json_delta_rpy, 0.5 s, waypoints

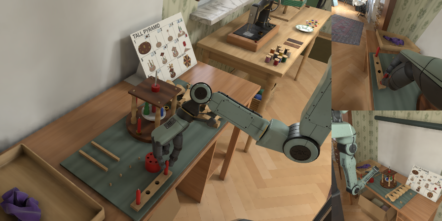R 410 247 75, -21 16 -97, 48 88 4, 0, tips 19 43 148, 21 69 150, 8 53 81, -13 49 73. Base. Camera 30 777 821, 48 -62 -62, -75 -66 8

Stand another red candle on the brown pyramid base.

{"arm": {"position": {"x": 3.1, "y": -13.6, "z": 38.2}, "rotation": {"roll": -0.4, "pitch": -0.1, "yaw": -0.2}, "thumb": {"thumb_x": 2.5, "thumb_y": 19.6, "thumb_z": -6.6}, "index": {"index_x": 3.0, "index_y": -19.0, "index_z": -7.0}, "middle": {"middle_x": 0.0, "middle_y": 0.0, "middle_z": -4.2}, "ring": {"ring_x": 0.0, "ring_y": 1.5, "ring_z": -3.9}}, "base": {"forward": 0.2, "left": 0.0, "turn_left": 0.0}}
